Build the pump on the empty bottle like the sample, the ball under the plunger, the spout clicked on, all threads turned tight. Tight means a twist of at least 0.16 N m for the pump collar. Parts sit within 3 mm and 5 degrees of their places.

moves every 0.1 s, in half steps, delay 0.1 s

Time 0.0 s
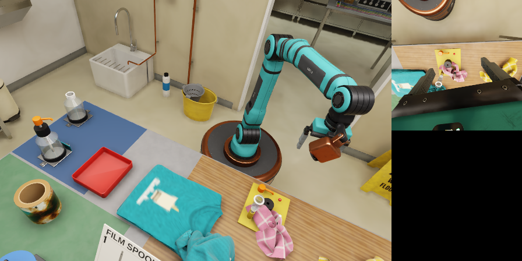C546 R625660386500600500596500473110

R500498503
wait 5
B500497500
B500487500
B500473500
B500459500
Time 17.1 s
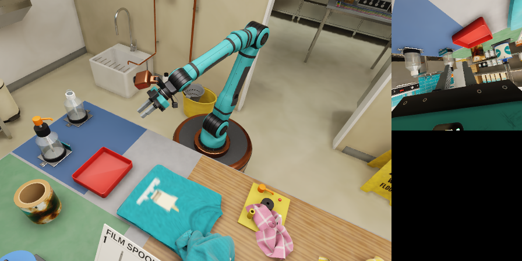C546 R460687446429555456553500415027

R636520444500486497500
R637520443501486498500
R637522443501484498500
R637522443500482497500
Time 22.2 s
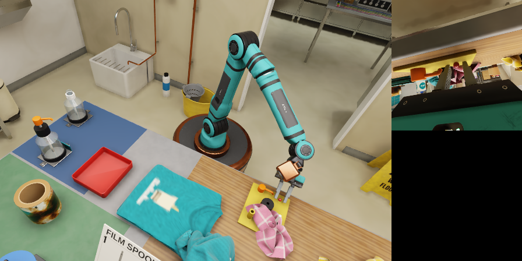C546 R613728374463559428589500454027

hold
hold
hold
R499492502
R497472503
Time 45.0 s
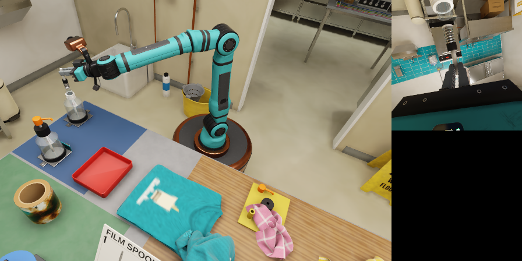C546 R366663481404525510489500401008

hold
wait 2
R504498501
R506498500
hold
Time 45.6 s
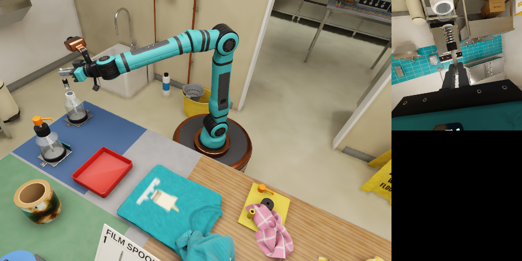C546 R366663481404526511489500401008

R504496501
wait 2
R504506501
R506516502
R504522501
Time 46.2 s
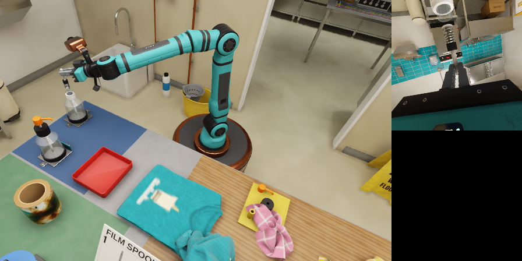C546 R366664481404526511489500401008

R504522501
R502528501
R503538503
R503550503
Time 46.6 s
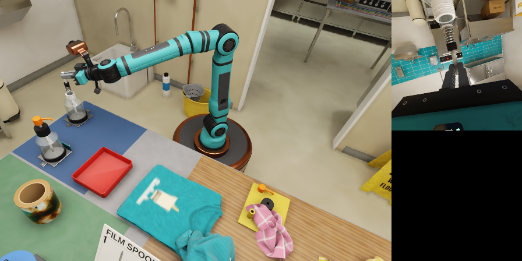C546 R366668481404526511489500401008

R503556503
R503558500
R502552501
R503540500
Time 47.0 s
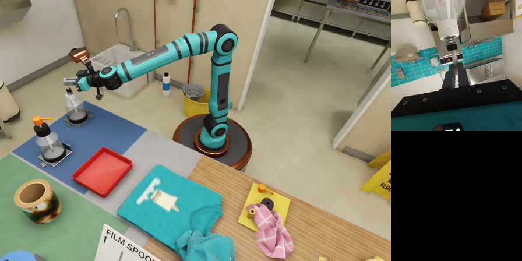C546 R366677481404525511489500401008

R503528503
R503514503
R503506503
hold
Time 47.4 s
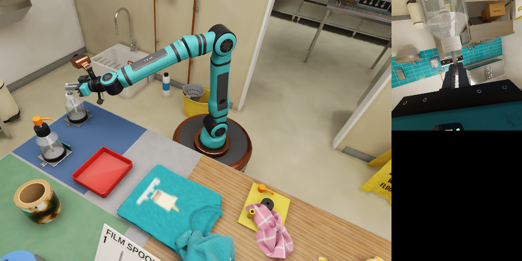C546 R366683481404526511489500401008

hold
hold
R502498501500498500522
hold
hold
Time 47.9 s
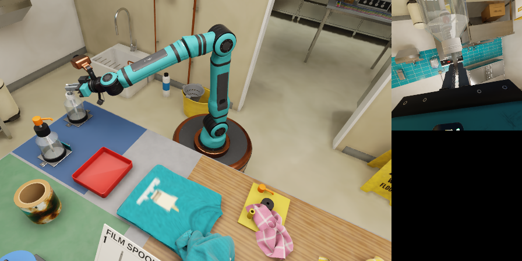C546 R366684481404526511489500401014

hold
R511486499
R525468498
R550456493500500500529
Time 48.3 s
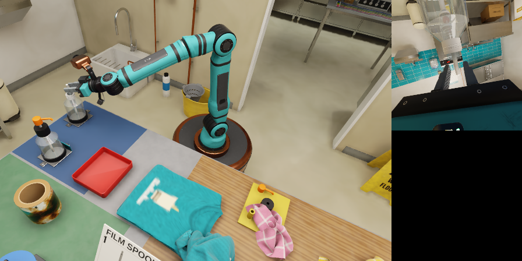C546 R367683481404526510489500401030

R578454482500498500500
R602470468500494500500
R618488456500492497500
R627506448500490497500
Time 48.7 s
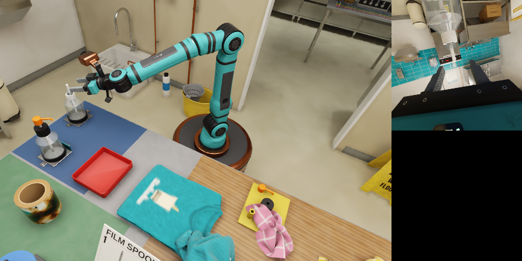C546 R380677477404526509491500400059

R630514445500488497500
R631518443500486497500
R631518443500484497500
R630520442500484497500
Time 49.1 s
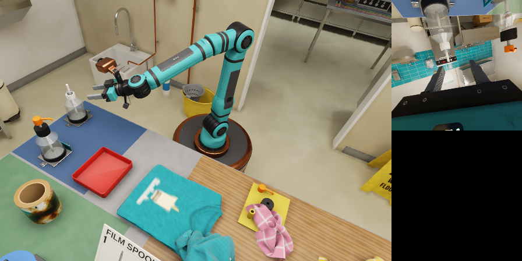C546 R401679468404527502498500400059

R630520442501484496500
R630520442500482494500
R633520442500480494500
R631520443498478496500
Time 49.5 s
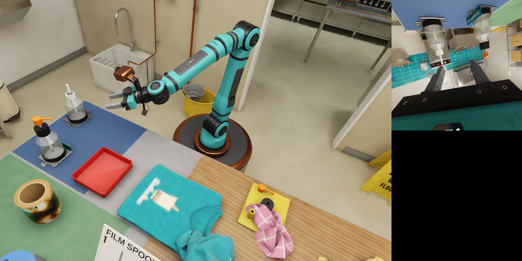C546 R422683458404529493507500400059

R631520440500478497500
R631522440500478497500
R631522440500476497500
R631522440501476496500
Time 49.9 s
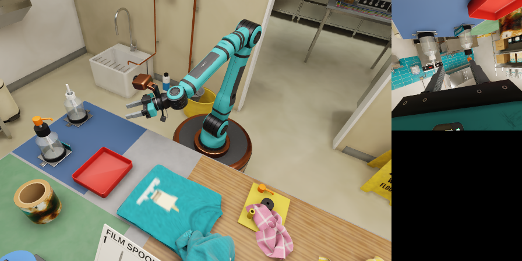C546 R444687448406530482519500402059

R631522440501474496500
R631522440501474496500
R631522440501474496500
R632522439501474496500
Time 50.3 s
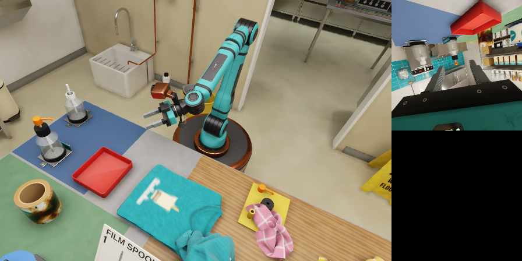C546 R466691438410532469532501405059

R632524439501472496500
R632524439501470496500
R632524439501470496500
R634522440501468496500
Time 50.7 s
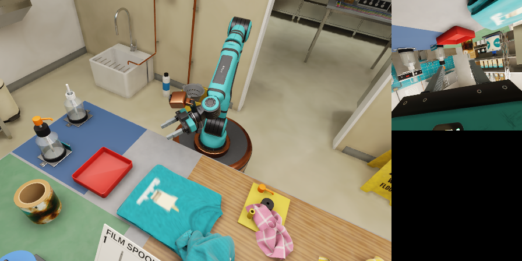C546 R488695428416533457546501411059

R635522439501468496500
R634522440501468496500
R635524439501470496500
R634524440501470496500
